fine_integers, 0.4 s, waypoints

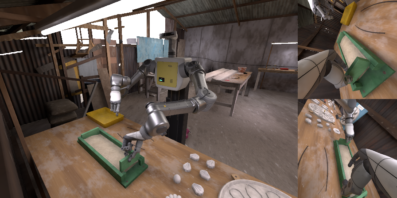R 660 -22 997, 7 -5 -100, 64 77 0, 28, tips 15 21 123, 16 83 125, 7 47 80, -11 43 71. L 819 263 914, 50 1 -86, 0 100 0, 1, tips 16 -38 134, 18 -61 135, 7 -48 68, -11 -47 60. Base. Camera 1134 666 1382, -71 -62 -33, -65 76 0
65973,-2183,99742,10438,28774,-427,2840,1472,2066,12270,1635,8349,12512,693,4704,7983,-1060,4349,7087,81922,26257,91416,-46,26127,82,93,1649,-3772,13357,1761,-6129,13523,698,-4841,6809,-1091,-4692,6035,0,0,0

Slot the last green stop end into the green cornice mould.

65976,-2179,99743,10416,28795,-412,1488,1549,2692,12197,1809,6697,12341,620,4742,7961,-1061,4335,7028,82283,26603,90235,-12,26499,121,48,1849,-6873,11957,2350,-3074,11968,692,-4788,6841,-1090,-4699,6037,8,-19,0
